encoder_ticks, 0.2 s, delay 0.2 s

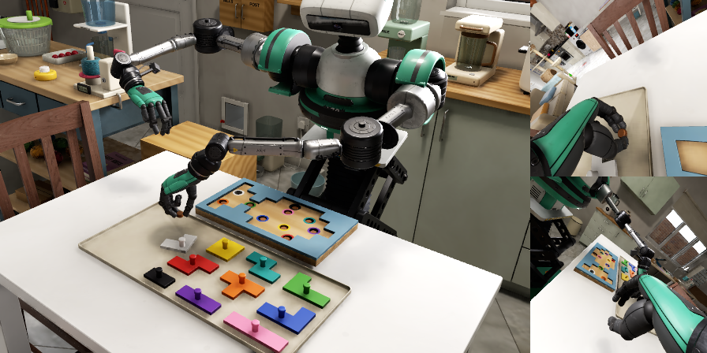R joints 66 102 -62 94 150 -82 -94, 385 -427 163, 5 27 -96, 18 95 28, 26, tips 15 26 124, 23 67 125, 7 67 125, -9 40 66, -21 39 59. L joints 89 -4 -88 61 76 -49 2, 550 -214 46, 0 0 -100, -44 90 0, 13, tips 16 -32 125, 24 -59 125, 6 -60 125, -10 -41 63, -21 -40 57. Torso joints 174. Base. Camera 1393 571 737, -75 -47 -46, -55 84 3
2803,3205,1339,3112,3754,1111,975,26,15,26,124,23,67,125,7,67,125,-9,40,66,-21,39,59,3063,2002,1047,2742,2912,1489,2070,13,16,-32,125,24,-59,125,6,-60,125,-10,-41,63,-21,-40,57,174,0,0,2048

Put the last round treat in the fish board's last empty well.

2803,3206,1340,3112,3754,1110,976,26,15,26,124,23,67,125,7,67,125,-9,40,66,-21,39,59,3093,2071,1018,3092,2602,1271,2720,9,16,-35,124,24,-58,125,6,-59,125,-10,-41,63,-21,-40,57,173,0,0,2048
